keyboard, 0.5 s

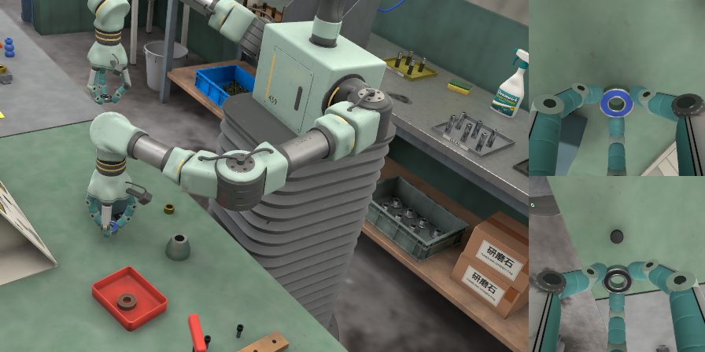R -285 698 1329, 0 100 0, -100 0 4, 26, tips 0 -20 146, 19 11 146, -18 10 146. L -199 833 990, 1 100 0, 7 0 -100, 31, tips 0 24 146, 21 -12 146, -20 -12 145. Base. Camera 874, 10 54 83, 98 -18 0

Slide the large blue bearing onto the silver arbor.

R> x15 L> a10 r86 w54 x15 thumb 0 -6 -4 index -7 3 -6 middle 7 3 -4
